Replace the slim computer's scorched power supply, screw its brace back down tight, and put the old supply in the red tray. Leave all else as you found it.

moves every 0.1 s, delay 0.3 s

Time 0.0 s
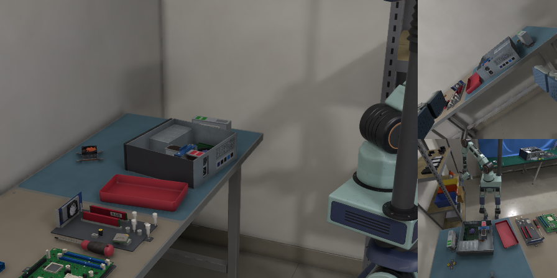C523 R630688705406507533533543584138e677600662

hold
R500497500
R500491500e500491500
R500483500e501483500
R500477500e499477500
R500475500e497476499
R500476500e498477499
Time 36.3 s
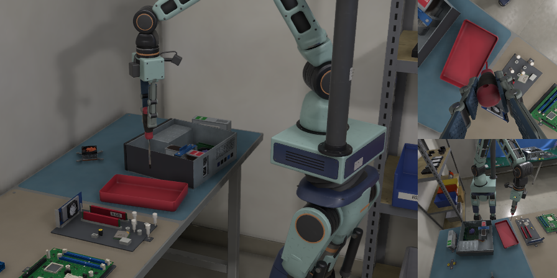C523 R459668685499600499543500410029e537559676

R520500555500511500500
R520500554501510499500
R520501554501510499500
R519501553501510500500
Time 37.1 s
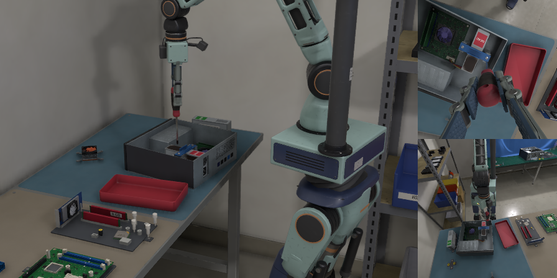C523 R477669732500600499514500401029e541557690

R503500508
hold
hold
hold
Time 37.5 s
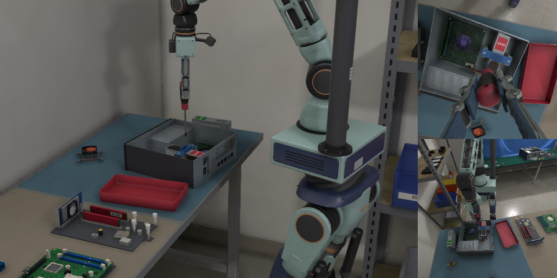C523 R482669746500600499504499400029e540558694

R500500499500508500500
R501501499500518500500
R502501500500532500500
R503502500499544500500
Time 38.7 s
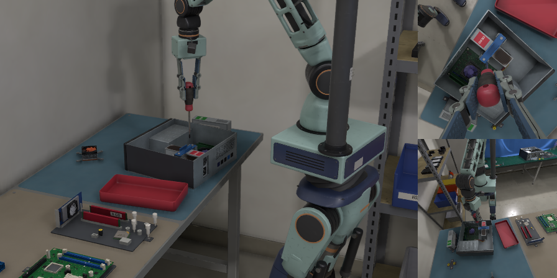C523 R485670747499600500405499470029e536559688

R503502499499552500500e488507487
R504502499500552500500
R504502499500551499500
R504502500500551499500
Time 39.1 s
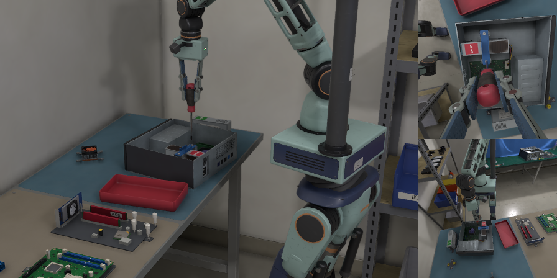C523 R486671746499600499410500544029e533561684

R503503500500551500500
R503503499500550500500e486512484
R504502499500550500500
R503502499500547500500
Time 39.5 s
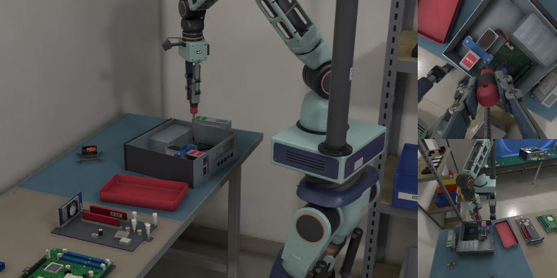C523 R488672746500600500467500594029e528564677

R502501500500537500500
R502501500500524500500
R501501500500512500500
hold
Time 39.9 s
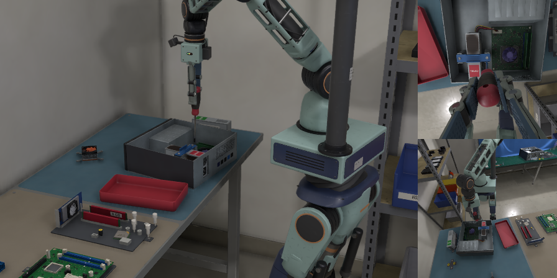C523 R489673745499600500537500593029e522569671

hold
R498501501500501500500
R497503502
R496506503500501500500
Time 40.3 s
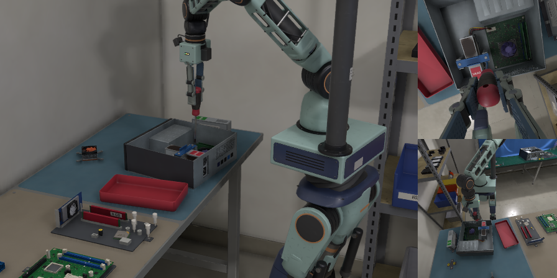C523 R490674745500600500552500586029e521571669

R495507503500502500500
R497507502
R499506501
R501504500
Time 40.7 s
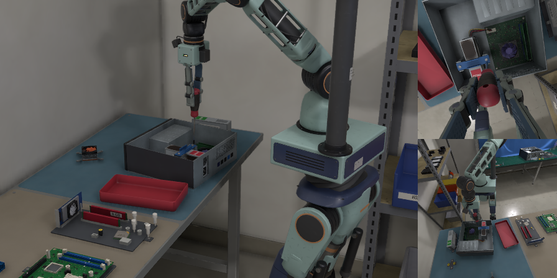C523 R488675746500600500553500585029e519572670

R500504500
hold
hold
hold
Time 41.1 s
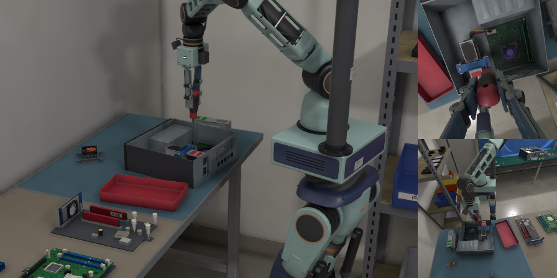C523 R488677747499600500554501584029e518574671

R500504500500477500500
R500504500500454500500
R500504500500444500500e513487514
R500504499500443500500
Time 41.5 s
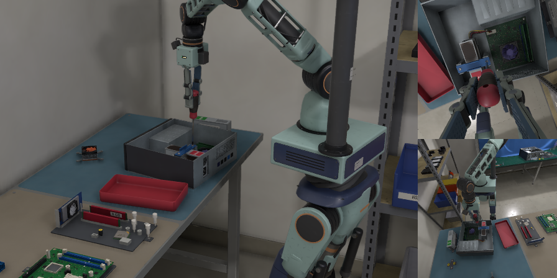C523 R488677747499600500551500586029e518574671

R500504499500444500500
R500504499500443500500
R500504500500444500500
R500504499500443499500
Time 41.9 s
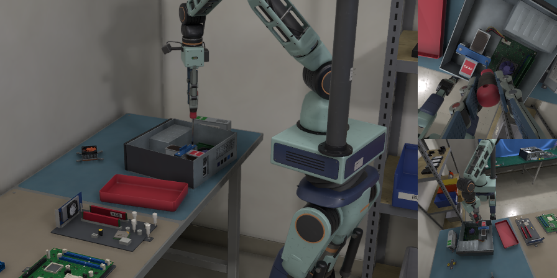C523 R487677747500600500473500596029e523568676

R500504499500443499500
R501504499500443500500e509495513
R501504500499444500500
R501504499500444499500
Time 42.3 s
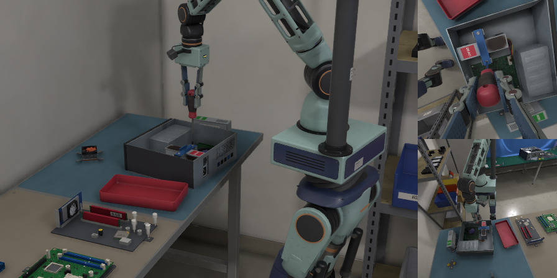C523 R487677746500600501410499545029e530563683

R500504499500443499500
R501504499500443499500
R501504500500444500500
R502504500500443500500
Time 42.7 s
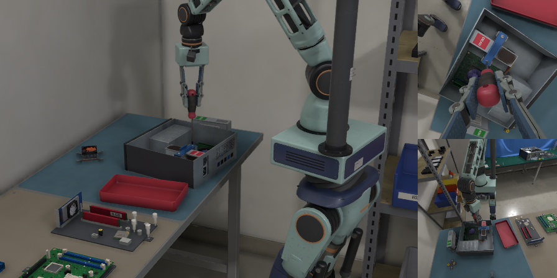C523 R487677746499600500407500464029e534560688

R501504500500444500500
R501504500500444499500e504499508
R501504500500443499500e503499508
R501504500501442500500e505499509
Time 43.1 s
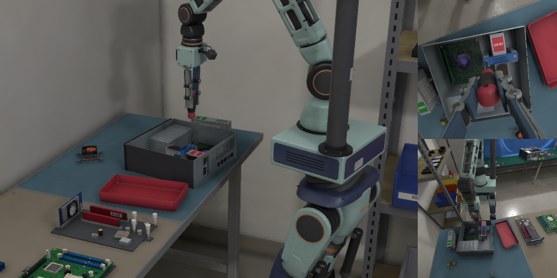C523 R487677746499600500464500407029e539559694

R501504500500444500500
R501504500500444500500
R501504500500443500500
R501504500501443500500
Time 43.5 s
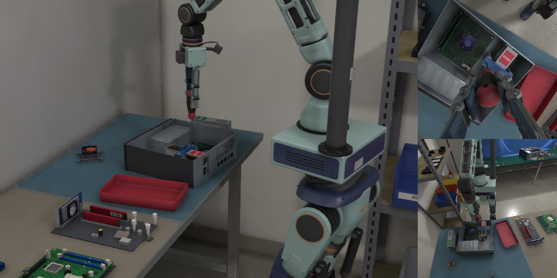C523 R487677746499600500544500410029e541558697

R501504500500443500500
R500504501500444500500
R500504501500443500500
R500503500500448500500e503500506
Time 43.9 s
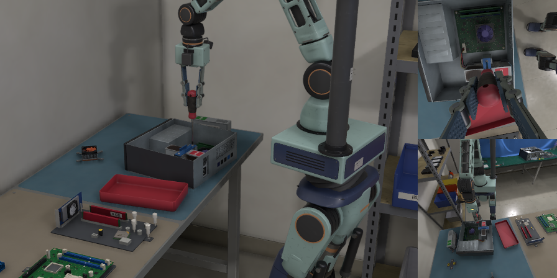C523 R488677746500600500596500472029e544557701

R500499500500472501500
R500495499500502501500
R501494499500529500500
R501497500499547500500
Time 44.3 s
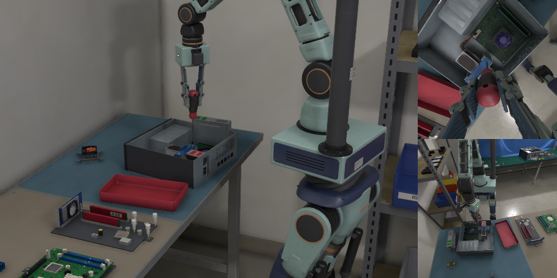C523 R488677747500600500589500546029e546557705

R501500500499556500500
R501500500500558499500
R501499499500557499500
R500499499500557500500
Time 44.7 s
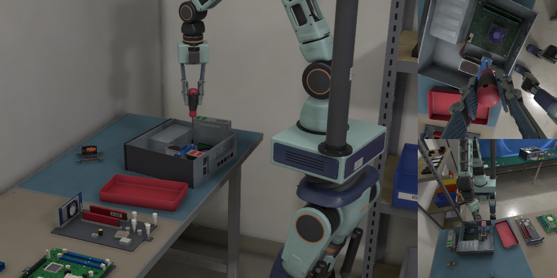C523 R488675747499600500600501499029e547557703

R500500500500557500500e493501490
R500500500500557500500
R500500500499557500500
R501499501499558500500
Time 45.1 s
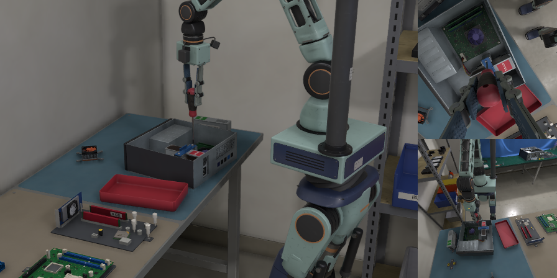C523 R488675746500600500564500423029e545557700

R501499501500556500500
R500500500500556500500
R500500500500558500500e490503488
R500500501500558500500
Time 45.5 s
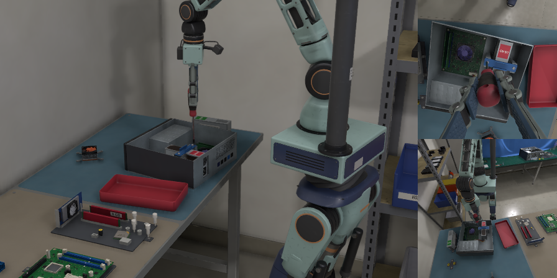C523 R488675746499600499484499401029e542557696

R500500500500557500500
R501499500499558500500
R501499501499557500500
R501500501500558500500
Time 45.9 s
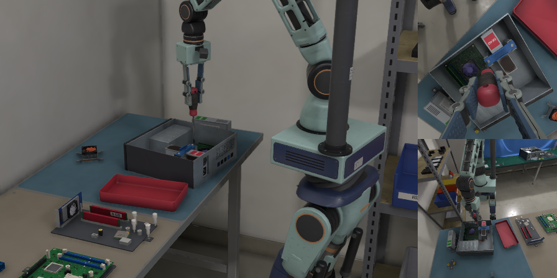C523 R488675747500600500415500447029e539558691

R501500501500557500500e488507485
R502500501500557500500
R501499501500558500500
R501500500500553500500
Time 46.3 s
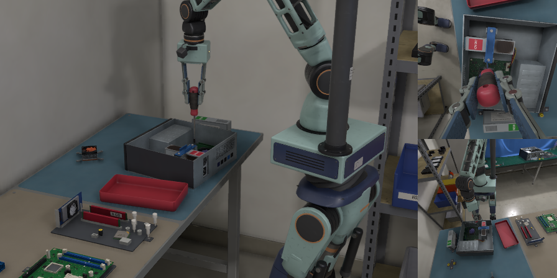C523 R489674747500600500404500529029e535560687

R501500500500532500500
R500500500500511500500
hold
R500500500500500500500
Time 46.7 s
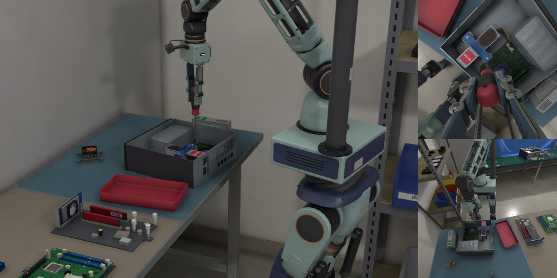C523 R489674747499600500454500589029e530563681

R499500500
R496501499500499500500
R493503499500497499500
R494504499500497499500
R497505499500498500500
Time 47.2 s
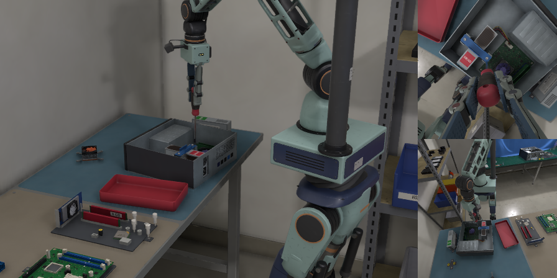C523 R489674747499600500458500591029e529563680

R500505500
R501505500500496501500
R500504500499480500500
R499504499500462500500
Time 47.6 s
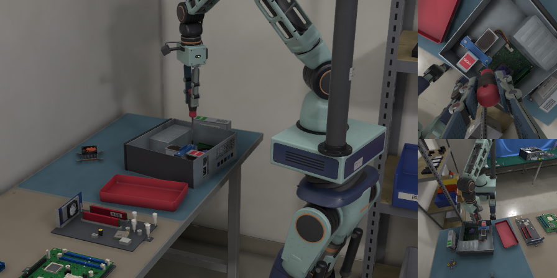C523 R487676747500600500455500589029e527565680

R500504499500452500500
R500504499500448500500
R500504499499447500500e508496512
R500504499499446500500
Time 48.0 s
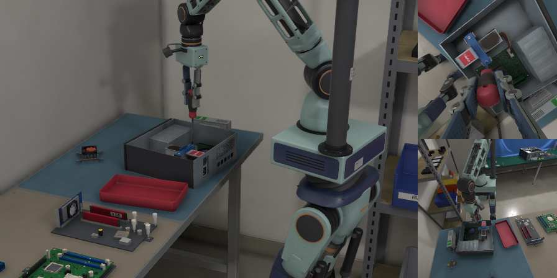C523 R487677747500600500431500573029e529563683

R500504499500445500500
R501504499500446500500
R501504499499447500500
R501504499500447500500
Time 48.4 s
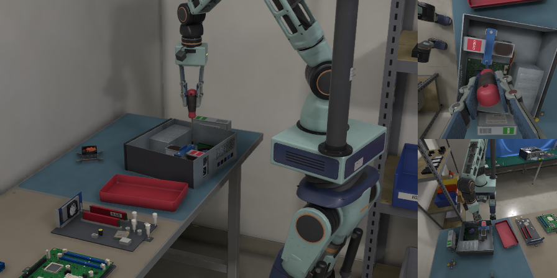C523 R487677747500600500400500503029e534561688

R501504499500446499500
R501504500500445499500
R501504500499446499500
R502504500500446500500e504499508
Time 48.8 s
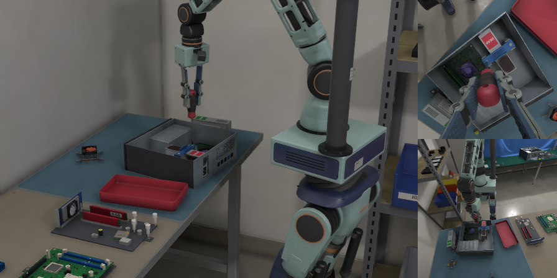C523 R487676746499600500427500432029e538559693

R502504500500447500500
R501504500500446500500
R500503500500447499500
R501503500500446500500
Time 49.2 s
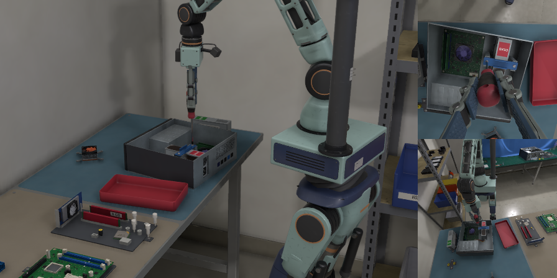C523 R487676746499600500498500400029e541558697

R501503500500446500500
R501503501500446500500
R500503501500446500500
R500503501500450500500
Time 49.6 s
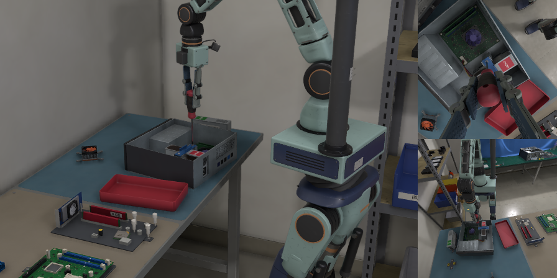C523 R487676746500600500570500429029e544557701

R500499500500474500500
R500495500500503500500
R501494499500530500500e499498490
R501496499500548500500
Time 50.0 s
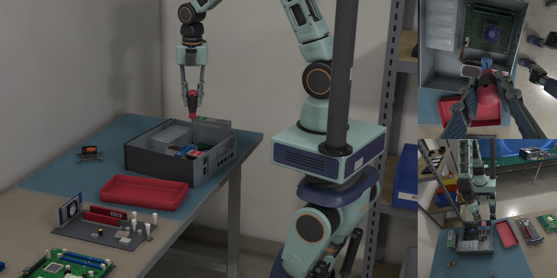C523 R488676747500600499600500498029e546557705

R500499499500555500500
R500500499500556499500
R501500499500556499500
R501499499500557500500
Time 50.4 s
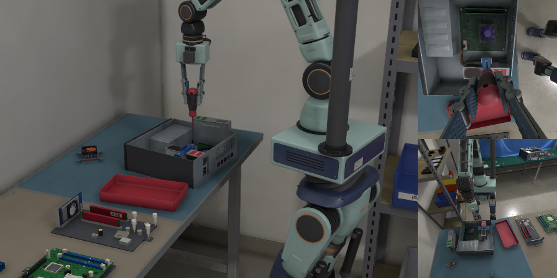C523 R488675746500600499593500464029e546557702

R501499499500557500500
R500500500500558500500
R500500500500557500500e491502489
R500500500500557500500
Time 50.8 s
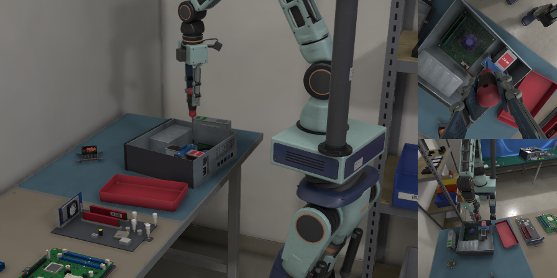C523 R488675746500600500535500406029e544557698

R500499499500557500500
R500500500500557500500
R500500500500557500500
R501500500500557500500
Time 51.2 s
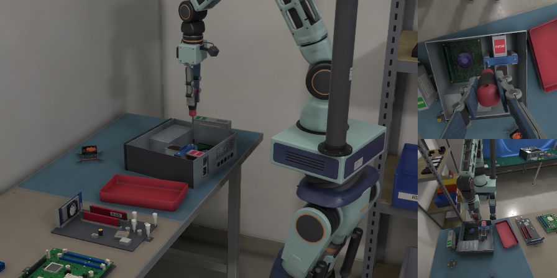C523 R488674746500600500452500412029e541557694

R501499500500557500500
R501499501500557500500
R500500501500558500500e488506486
R500500501500557500500
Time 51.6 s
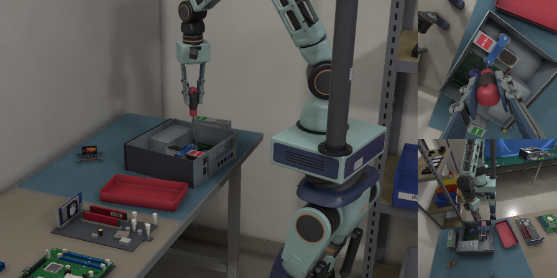C523 R488674746500600500402500480029e538558690

R501500500500558500500
R502499500500557500500
R502500500500557500500
R501500501500553500500e486510485
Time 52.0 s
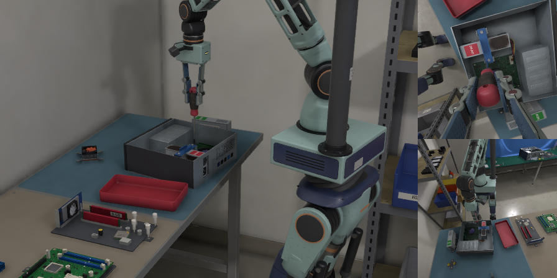C523 R488674746500600500420500560029e533561685

R500500500500533500500
hold
hold
R501500501500500500500
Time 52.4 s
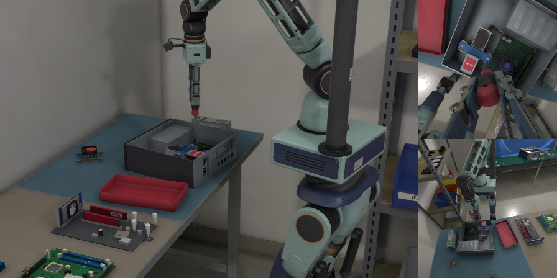C523 R489674746500600500491500600029e529564679

R500500501
R497501501500498500500
R494503502500497500500
R495504502500497500500
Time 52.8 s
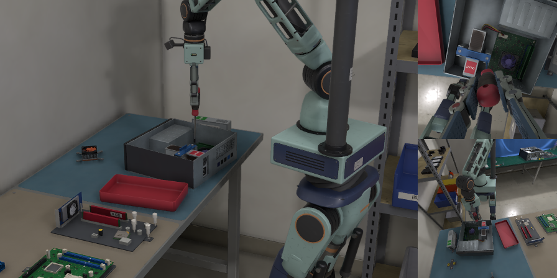C523 R489674746500600500502500600029e528565678

R498505501
R500505500500499500500
R500505500500495500500
R500504500500479500500
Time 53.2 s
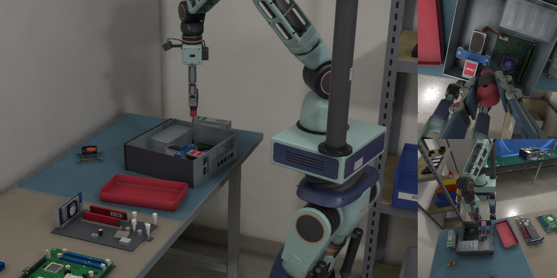C523 R487675747500600500499500600029e526566679

R500503500500462500500
R500503500500451500500
R500503499500446500500
R500503499500444500500
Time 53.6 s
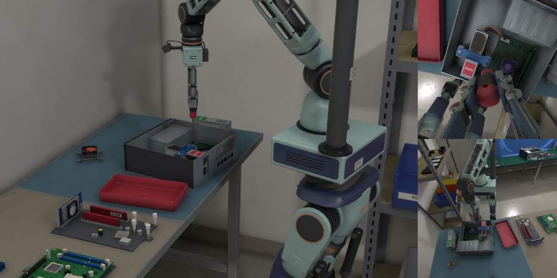C523 R487676747500600500485500599029e526565680

R500503499500444500500
R500503500500445500500
R500503499500444500500e507497511
R501503499500444500500
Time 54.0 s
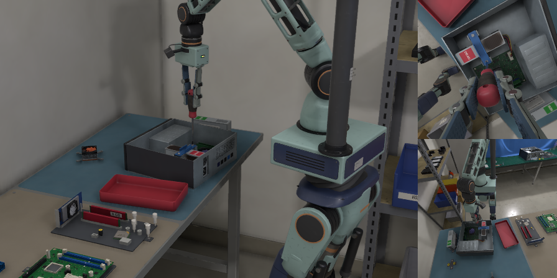C523 R487676747500600500421500561029e532562686

R500503499500445499500
R501503500500445499500
R501503500500445500500
R502503500500444500500
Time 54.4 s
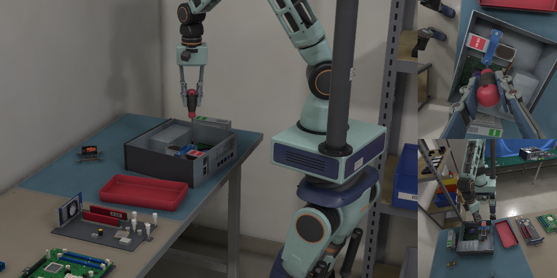C523 R487676746500600500401500484029e536560690

R501503500500444500500
R501503500500444499500
R501503500500446499500
R502503500500444500500
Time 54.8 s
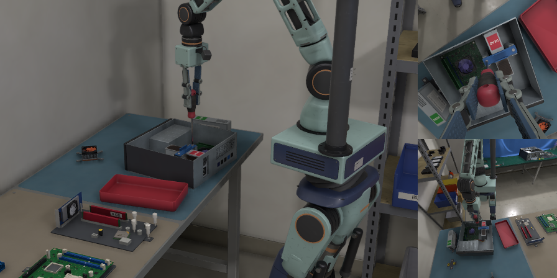C523 R487676746499600500443500418029e540558695

R502503500500444500500e504499506
R501503501501445500500
R500503500501444500500
R501503501501444500500
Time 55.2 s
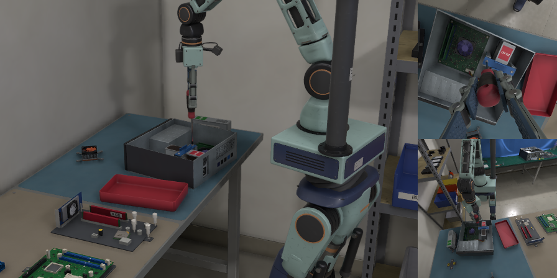C523 R487676746500600500522500402029e543557700

R501503501500445500500
R500503501500445500500
R500503501501444500500
R500503501501444500500
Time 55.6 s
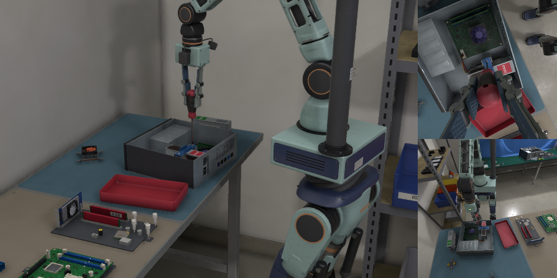C523 R488676746500600500586500449029e545557702

R500502501500449501500
R500498501
R500494500500502500500
R500494499501529500500
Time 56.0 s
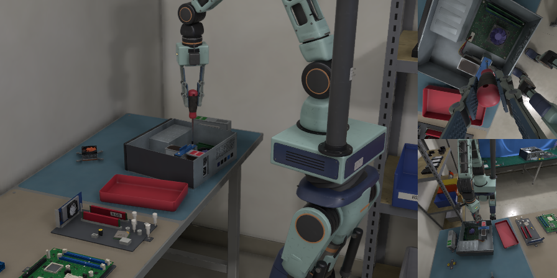C523 R488676747500600500596500527029e547557706

R501497499500548500500
R501499500500556500500e494499489
R501500500500557499500
R501500499500556499500
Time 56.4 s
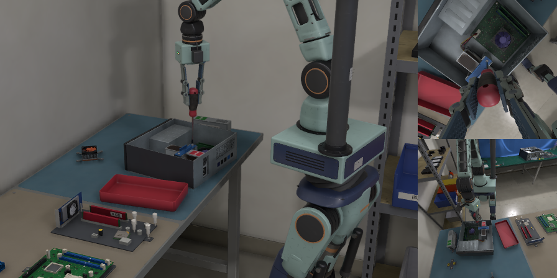C523 R488675747500600500595500532029e549557706

R501500500500557500500
R501499500500558500500
R500499500500557500500
R500500500500558500500
